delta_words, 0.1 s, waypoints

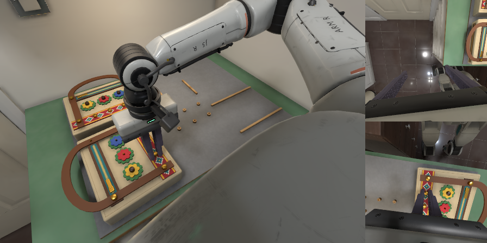R -76 413 255, 1 100 -1, -84 0 -54, 13. L -430 242 -44, 0 100 0, 75 0 66, 128. Base. Head -41 48. Camera 488, 0 75 67, 100 0 0

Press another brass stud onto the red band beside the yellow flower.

R right 0 tipaway 0 open 7 L left 1 away 1 B500500500 E505497
